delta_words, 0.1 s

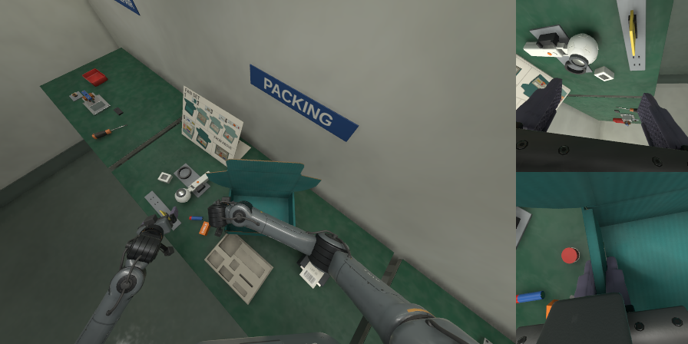R -127 770 209, 1 91 42, 100 1 -5, 14. L -387 704 145, -27 74 62, -92 0 -40, 94. Base. Camera 898, 0 90 44, 100 0 0

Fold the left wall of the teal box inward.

R right 14 up 1 away 36 cw 14 tipright 1 close 4 L right 0 B500500500
